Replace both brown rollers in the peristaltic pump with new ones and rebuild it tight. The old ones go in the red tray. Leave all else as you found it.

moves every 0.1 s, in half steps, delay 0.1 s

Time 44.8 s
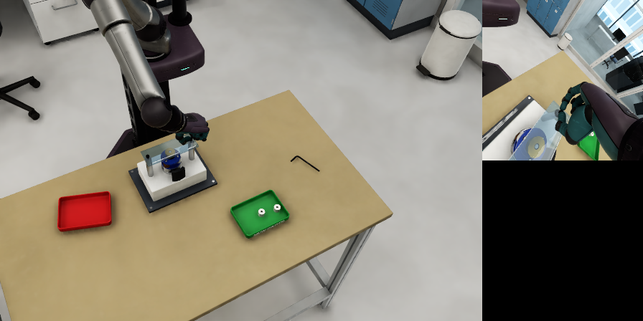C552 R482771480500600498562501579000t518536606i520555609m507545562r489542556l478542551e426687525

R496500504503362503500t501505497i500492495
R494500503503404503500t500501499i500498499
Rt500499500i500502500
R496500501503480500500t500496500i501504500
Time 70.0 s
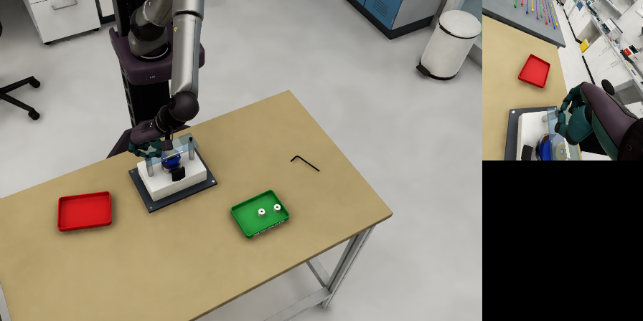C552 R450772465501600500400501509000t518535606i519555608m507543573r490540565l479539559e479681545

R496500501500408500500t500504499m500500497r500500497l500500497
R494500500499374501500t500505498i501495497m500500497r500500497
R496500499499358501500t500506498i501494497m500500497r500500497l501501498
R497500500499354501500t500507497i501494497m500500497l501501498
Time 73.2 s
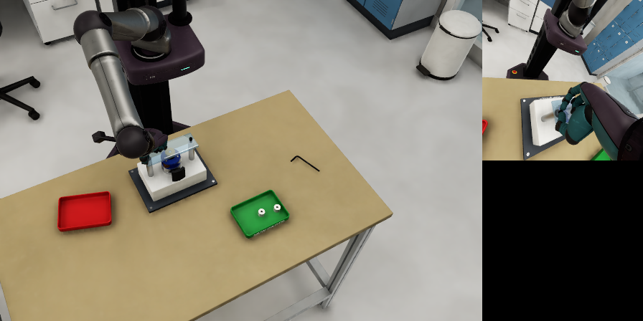C552 R452772465500600500518500598000t518536606i520555609m507545563r490542557l478542551e417701515

R499498501
hold
hold
hold
R500498503500500500500
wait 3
Rr499501499
Rt501504498i500495498
Rt500499500i500501500r500499500
Rt500498500i500503500r501499501
Rt500495500i500505500
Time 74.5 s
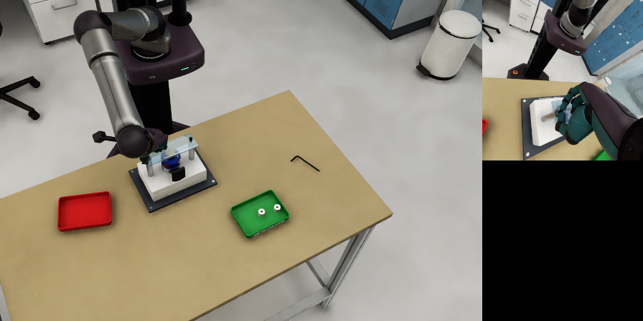C552 R452772465500600500517500598000t518536607i520555609m507545563r490542556l478542551e417701515

Rt500493501i499509500m500499503r500500502l500499502
Rt500496500m500498507r499500504l501498503
Ri499504499m500498507r500499503l501498505
Ri499501499m500500506r500497504l500500504
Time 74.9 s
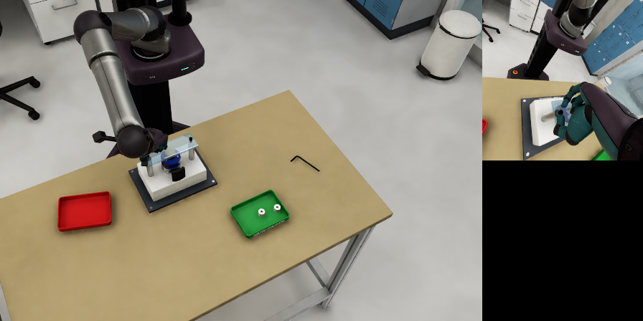C552 R452772465500600500517500598009t518530607i519564608m507543568r490542560l479540554e417701515

R497500500500524500500m500500505r500498504l500500503
R496500499500560500500i499500500r500499503
R494498497500590500500r500500502l500500502
R496496499499608499500r500500502
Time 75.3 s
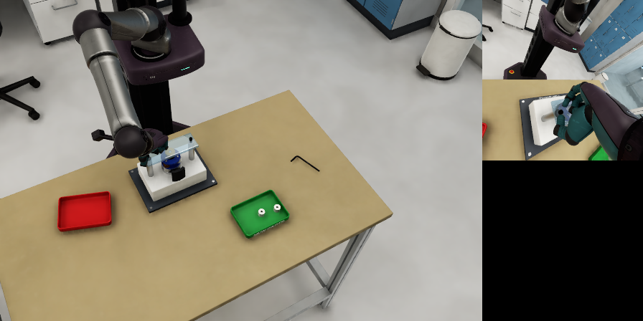C552 R451772464499600500541500591009t518530607i518564608m507543574r490539564l478540558e414700517

R497486500499608499500
R499474501499600499500r500501501l501499501
R499464501500590500500
R499460501500582500500
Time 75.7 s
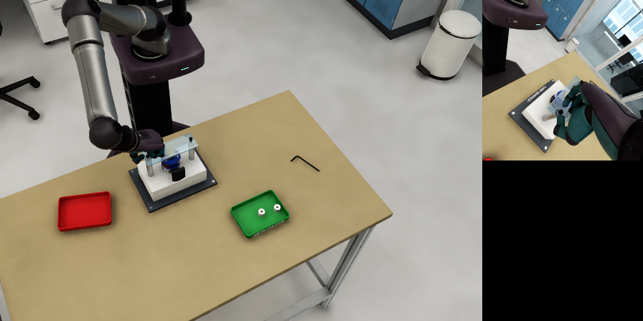C552 R451769464499600500584501555009t518530606i518564608m507543574r490540566l479539560e408692527

R499468501499564499500
R500478503
R501490501500518497500
hold
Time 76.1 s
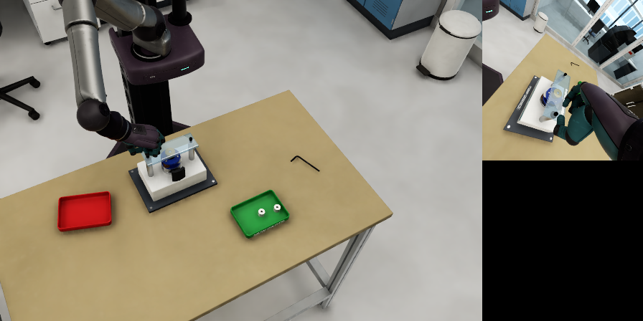C552 R451765464499600500595501531009t518530606i518564608m507543574r490540566l479539560e407686534

hold
hold
hold
hold
R501498504
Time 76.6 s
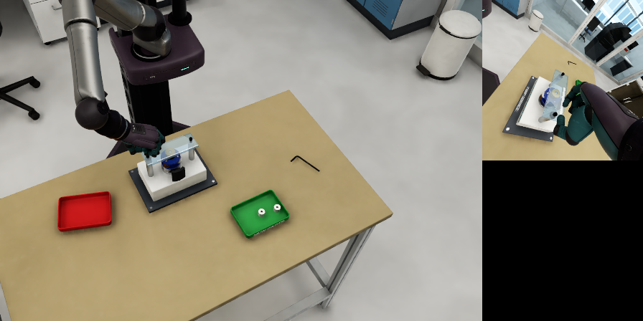C552 R451765464500600500596500529009t518530606i518564608m507543574r490540566l479539560e407686534

R503498506
hold
hold
hold
hold
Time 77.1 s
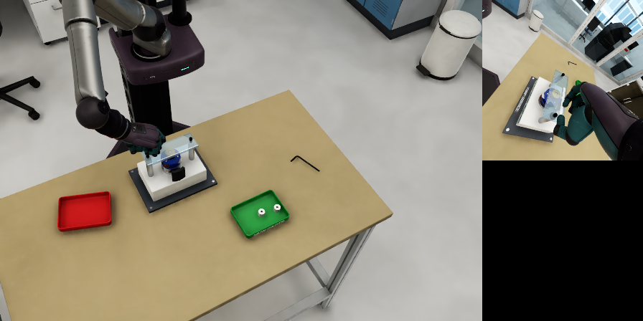C552 R451765464500600500596500529009t518530606i518564608m507543574r490540566l479539560e407686534

Rt500499502i500502503m499500502
Rt500492510i499511512m499502514
Rt501477517i499525517m498517537
Rt499466514i503534511m499541546
Rt498469505i505526503m501552532
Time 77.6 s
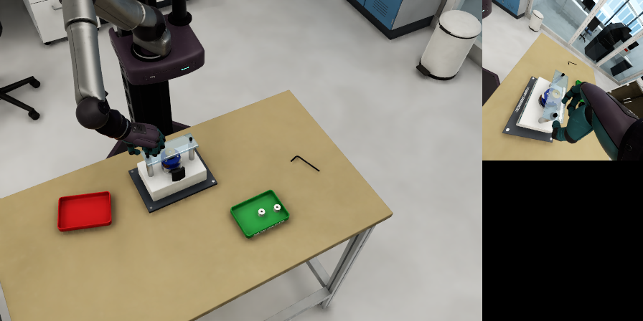C552 R451765464500600500596500529055t518507624i517592625m504561614r490540566l479539560e407686534

Rt497482499i506513499m502542511
Rt498492498i504505499m501525501
hold
hold
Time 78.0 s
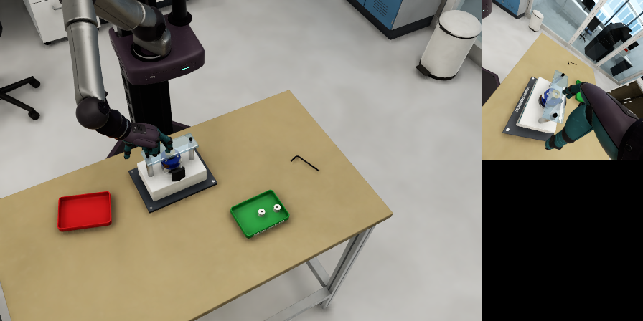C552 R451765464500600500596500529096t515488623i523606624m506605625r490540566l479539560e407686534

hold
R516498510499528501500t500504501i500497501m500497500
R531498520499558501500t500511502i500488501m500488500
R541498527500588500500m500488500
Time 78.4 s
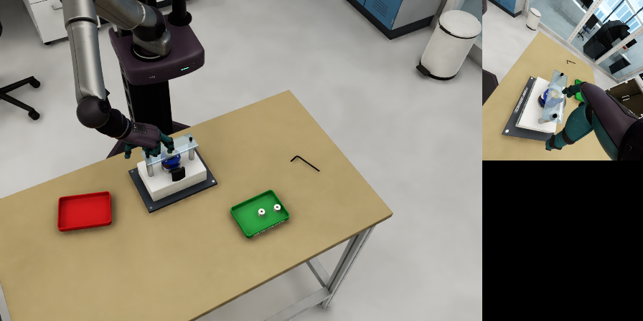C552 R453765465500600500598500518094t515493624i523601626m506601625r490540566l479539560e408683537

R544498530500606500500t500508501i500490500m500489500
R543500528500618500500t500505500m500495500
R541500527500622500500t500504500m500497500
R541500527499622499500i500498500m500498500
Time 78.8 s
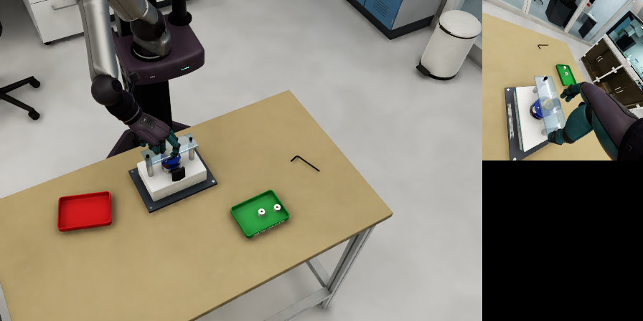C552 R461765469499600501591501458075t515501624i523591626m506591625r490540566l479539560e417671552

R541500527497618500500t500502500i500499500m500499500
R540498528497604500500t500506500i500497500m500497500l500500499
R541496527497584500500t500501500i501500500m500501500l500501500
R540494525497568500500i500501500m500501500l500501500
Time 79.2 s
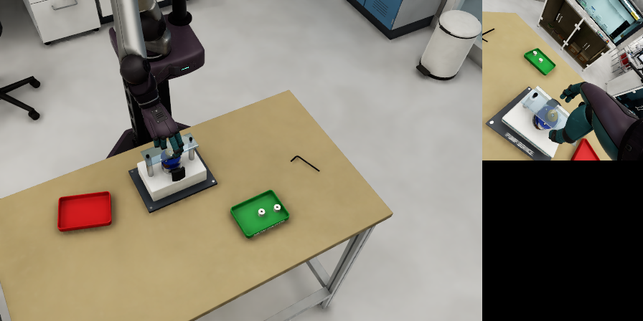C552 R468765474499600501547502412070t515505625i524589626m506590625r490540566l479539559e433664566

R538502521496548499500l500500501
R535514521
R526526514499512499500
R514534508
